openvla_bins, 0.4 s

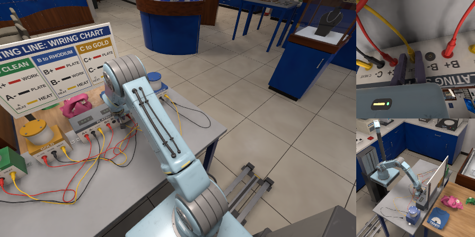R -329 8 894, -18 52 84, -76 46 -45, 19. Base. Camera 713, 0 -69 -73

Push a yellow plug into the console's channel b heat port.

135 124 116 126 129 127 66 128 128 128
